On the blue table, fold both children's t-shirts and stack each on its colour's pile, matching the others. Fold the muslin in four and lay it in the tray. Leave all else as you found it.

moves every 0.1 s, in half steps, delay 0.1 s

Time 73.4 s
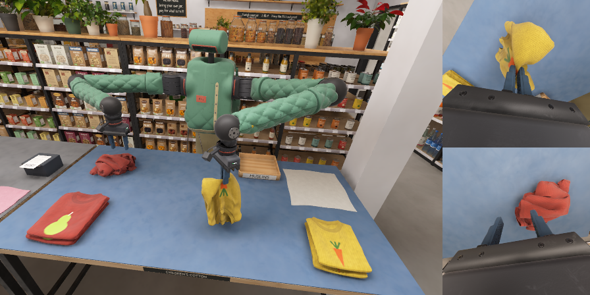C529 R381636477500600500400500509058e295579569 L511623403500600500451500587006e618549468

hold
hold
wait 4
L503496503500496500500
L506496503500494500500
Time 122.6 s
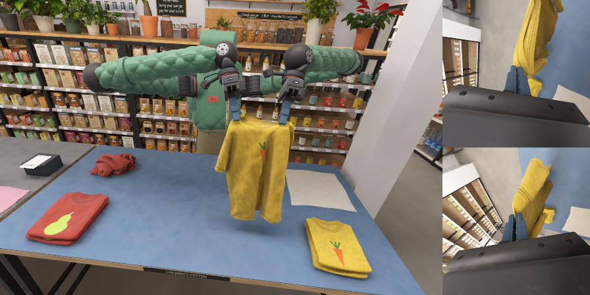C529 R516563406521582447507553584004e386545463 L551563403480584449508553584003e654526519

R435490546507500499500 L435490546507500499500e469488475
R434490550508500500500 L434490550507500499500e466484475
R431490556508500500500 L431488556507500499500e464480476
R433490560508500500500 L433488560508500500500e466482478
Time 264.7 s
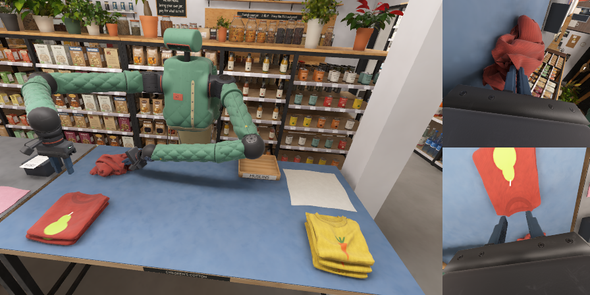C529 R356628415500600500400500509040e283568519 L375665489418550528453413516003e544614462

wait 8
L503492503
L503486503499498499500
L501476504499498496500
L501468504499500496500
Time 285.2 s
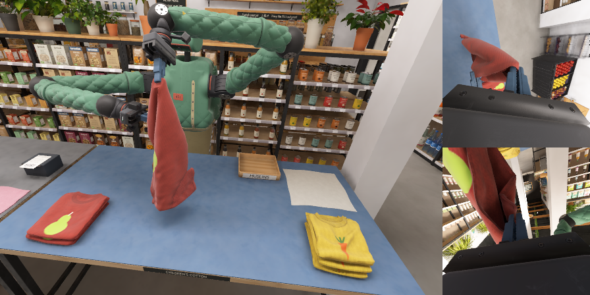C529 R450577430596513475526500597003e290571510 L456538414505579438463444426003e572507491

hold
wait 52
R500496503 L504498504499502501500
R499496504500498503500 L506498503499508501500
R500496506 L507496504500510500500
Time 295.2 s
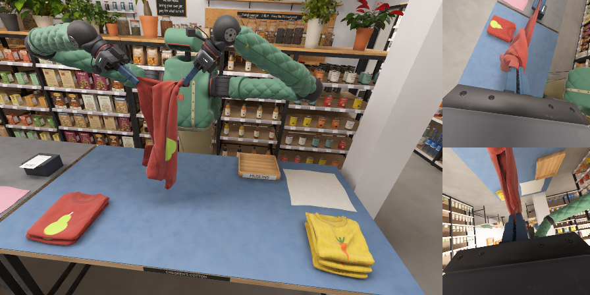C529 R430545441576565492510500600003e291526525 L471543438436577502496494600003e605554493

R496492504e511492491 L501498507493514499500
R497494503500500503500e508494491 L503498506496510499500
R499494504 L501498504497506497500
L501498504497504497500
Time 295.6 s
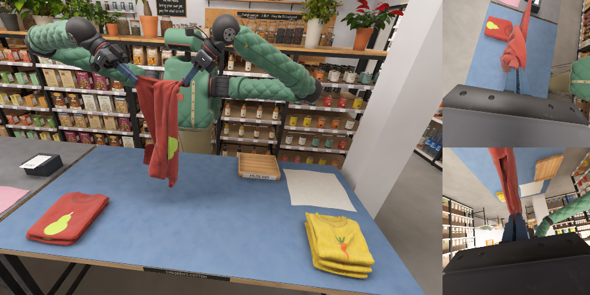C529 R429543441574567493509500600003e292523526 L471543439438578505507499600003e604554492

hold
L500498503500502500500
hold
R497498503
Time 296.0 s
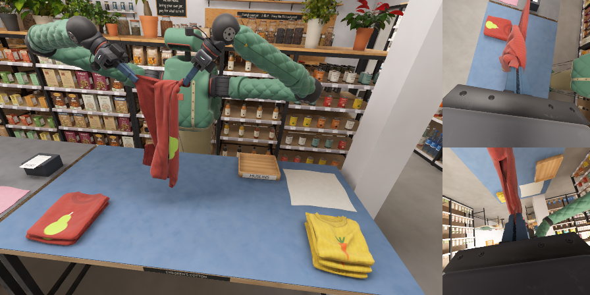C529 R429543441574567493509500600003e292523526 L471543439438579505509500600003e604554492

hold
hold
hold
hold
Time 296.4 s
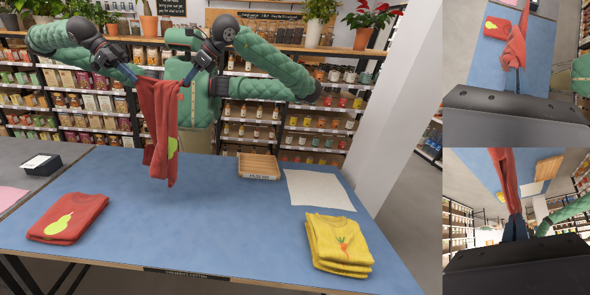C529 R429543441574567493509500600003e292523526 L471543439438578506509500600003e604555492

hold
hold
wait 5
R500492503 L499506501499500501500
R504488501499500499500 L499518501500500506500
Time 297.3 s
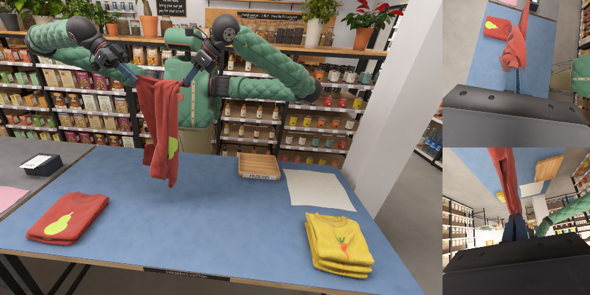C529 R429543441574567493509500600003e292523526 L471544439438578505509500600003e604555492

R513484498499500496500 L499532499501500510500
R517480497500500494500 L497542497500500514500
R520478497500500494500 L496546496502500516500e514546506
R521476496500500494500 L494544497502500516500e511540506
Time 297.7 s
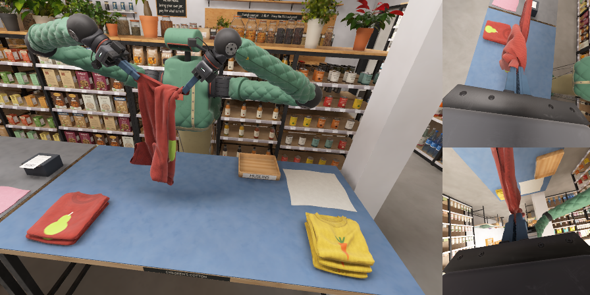C529 R433540440576564493509500600003e293523524 L470553438431572506509500600003e608563494

R518476496500500494500 L493540496502500516500
R517474497499500493500 L490540496500500517500
R517476494499500493500 L483536494500500517500
R517476494499500493500 L475532495502500516500
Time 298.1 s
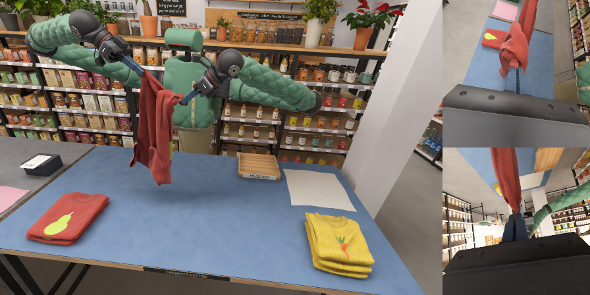C529 R437535439579561493509500600003e296522521 L468562436422563507509501600003e610571496

R516476493e518498479 L465528493502500516500
R516476493500500494500e518498479 L456526493502500516500
R513482496500500494500 L462518496500500511500
R507488499499500496500 L473510499500500506517
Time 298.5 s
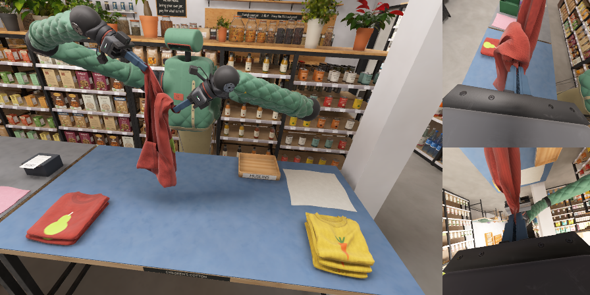C529 R441532436581558493509499600003e299521519 L461567434416554507509500600003e608578493

R501490501 L487504502500500503500
R499492504 L494498503
hold
L500496503500500500515
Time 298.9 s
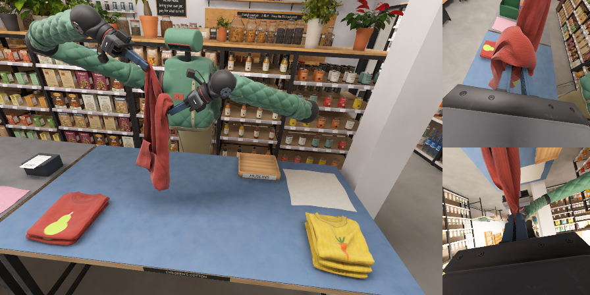C529 R441531436582557493509500600003e299521518 L459568434415553507509500600020e607579493

hold
L499498501500500500505
hold
hold
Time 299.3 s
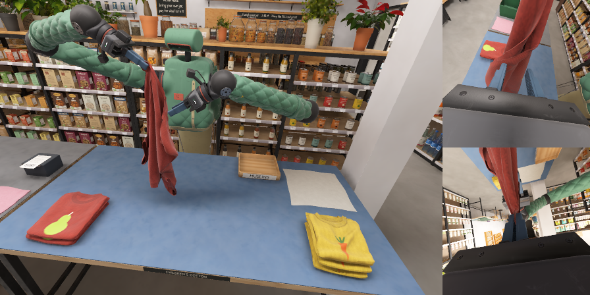C529 R441531436582557493509500600003e299521518 L459568434415553508509500600040e607579493

L507494504
L518492504499500501500
L535488504500500503500e516506515
L551488505500500506500e527506527
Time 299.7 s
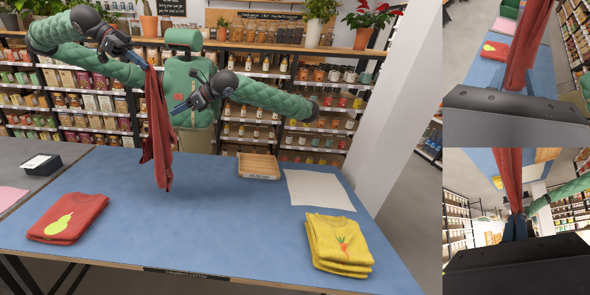C529 R441531436582557493509500600003e299521518 L463567434415552507509500600040e610579495

Re507508487 L559488505500500506500
Re504504487 L559490505500500506500e526520528
L555490507500500506500e523522528
L550502507501500507500e524524530
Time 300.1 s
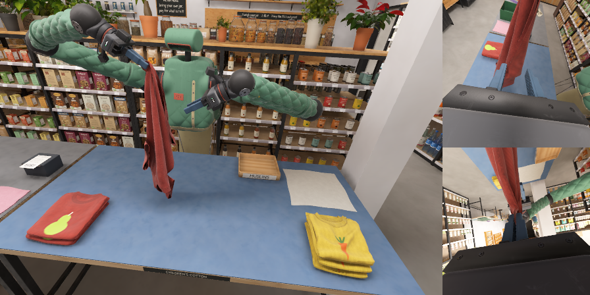C529 R441531436581557493509500600003e299521518 L476566435413548507509500600040e618581504

L548504505501500507500e521518530
L547510507501500507500e521520530
L544518510500502508500
L545534511500500508500
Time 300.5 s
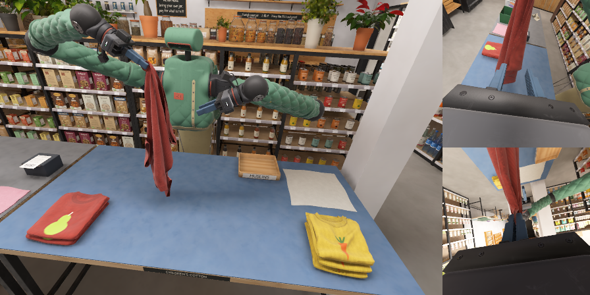C529 R441531436582557493509500600003e299520518 L486568436410543508508500600040e623583511

L541538510500500508500
L537548511501500507500
L534554508501500507500
L530552510501500507500e513518527
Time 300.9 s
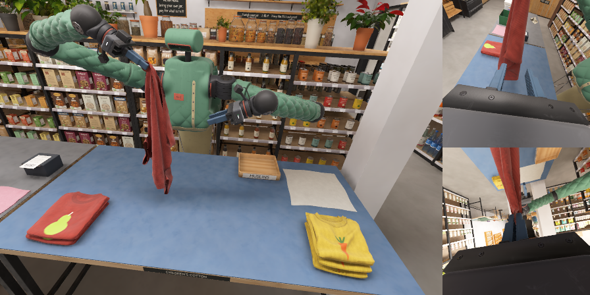C529 R441531436582557493509500600003e299521518 L496579437407537508509500600040e630590523

L520538508500500506500
L510524507
L503512506
hold
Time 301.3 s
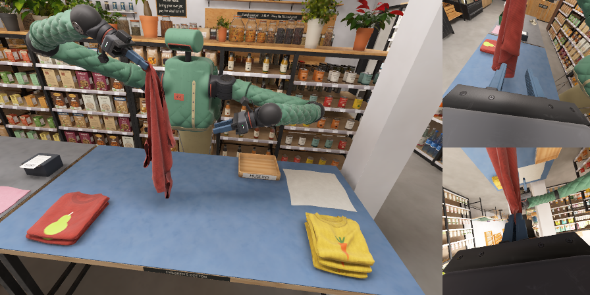C529 R441531436582557493509500600003e299522518 L499586438406534508508500600040e632591528

hold
hold
hold
L496496501
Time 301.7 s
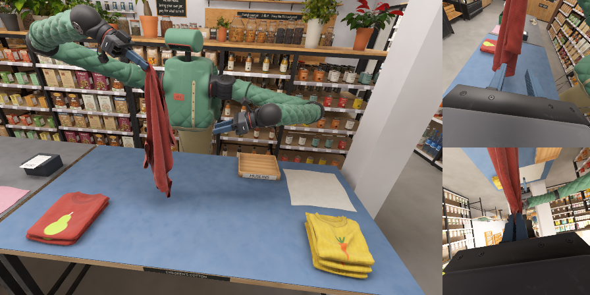C529 R441531436582557493509500600003e299522518 L499586438406534508509500600040e632591528

L493496501
hold
L497496503
hold
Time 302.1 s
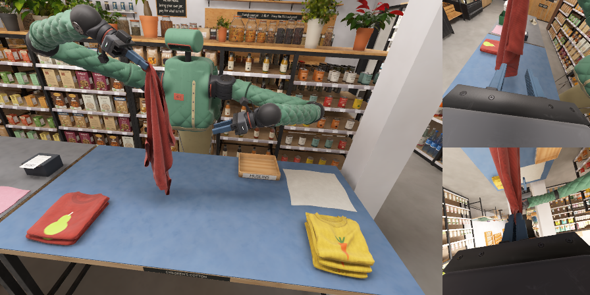C529 R441531436582557493509500600003e299522518 L498586438406535508509500600040e632591527

hold
hold
hold
hold
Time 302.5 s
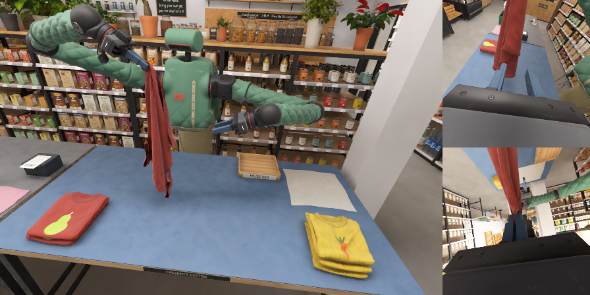C529 R441531436582557493509500600003e299522518 L499586438406535508509500600040e632591527

hold
hold
hold
hold
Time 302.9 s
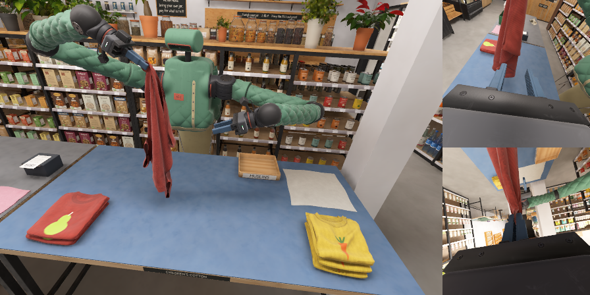C529 R441531436582557493509500600003e299522518 L499586438406535508509500600040e632591527

hold
hold
hold
hold
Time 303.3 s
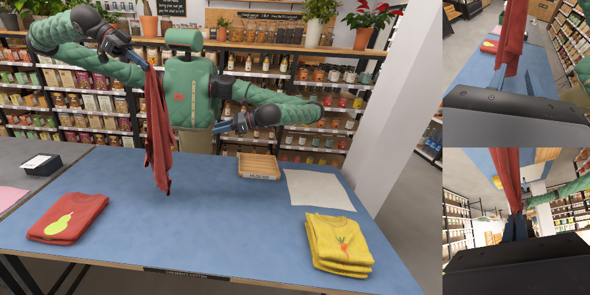C529 R441531436582557493509500600003e299522518 L499586438406535508509500600040e632591527

hold
hold
hold
hold
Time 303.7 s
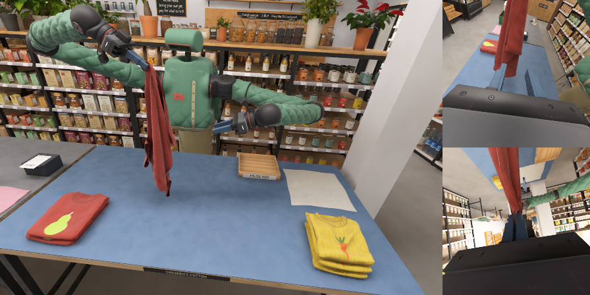C529 R441531436582557493509500600003e299522518 L499586438406535508509500600040e632591527

hold
hold
hold
hold
R497496506500498500500 L496496504
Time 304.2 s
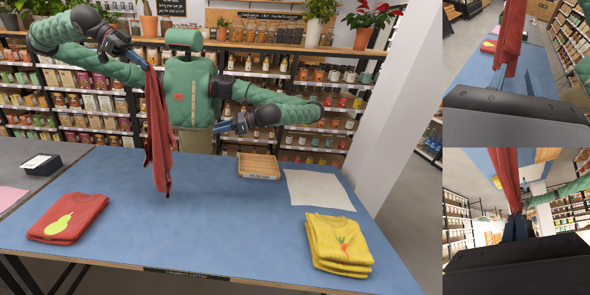C529 R441531436582557493509500600003e299522518 L499586438406535508509500600040e632591527

R499496507500496500500 L494498506499502501500
R499496510500494500500 L493498510500504503500
R497496514499490499500 L489500514
R497494517499486499500 L485502519501504501500
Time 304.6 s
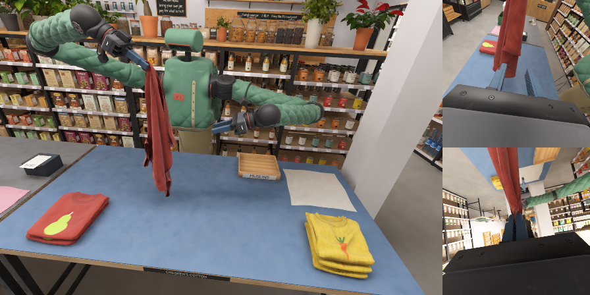C529 R442530437582558496505500600003e299523517 L498586439406533510510500599040e632592527

R496494521500484500500 L482502521501504501500
R497496523500482500500 L480502523500506503500
R499496524501480499500 L480502526500506503500
R499496524501478499500e514516474 L479502527500506503500
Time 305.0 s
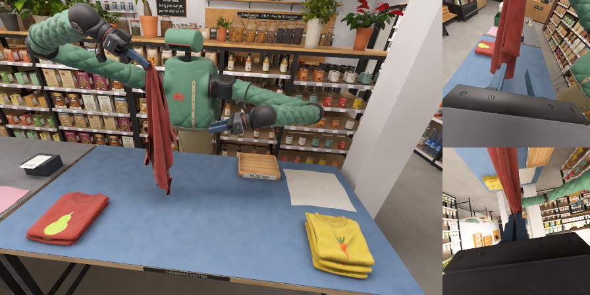C529 R441530441582557504495500600003e299525516 L495587443406532512513500599040e631593526

R497494525500478500500e514512477 L480502526500506503500
R497492525500480500500 L480502526500506503500
R496494524500480500500 L480504526501506501500
R496494524500480500500 L479504527501506501500
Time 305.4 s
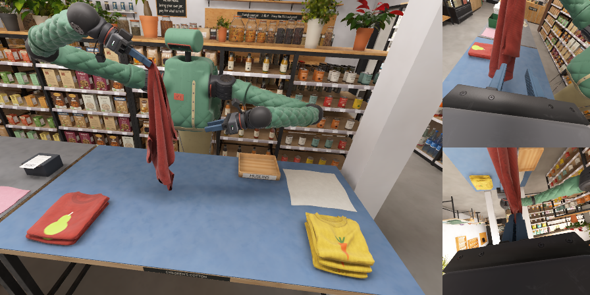C529 R441529446580557518478500597003e301528512 L490588449406530517518500598040e631595526

R496494524500480500500 L479502527500506503500
R497496525500478500500 L479502527500508503500
R497494525499478499500 L479502524500508503500e489510483
R496494524499480499500 L479502524500506503500e490506485
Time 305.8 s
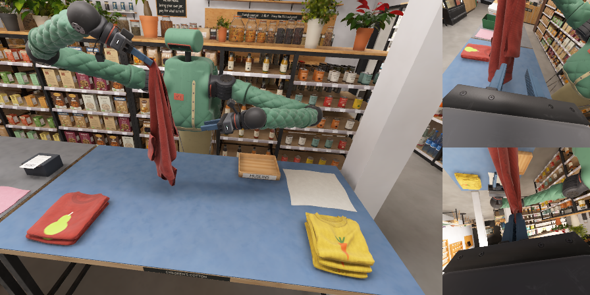C529 R441529451576558531462500593003e303530508 L486590454407528522523500597040e630596524

R496494524500480500500 L479502527500506503500
R495496525503480500500 L479504527500506503500
R496494524500480500500 L480502526500506503500
R496494524500478500500 L480504526501506501500
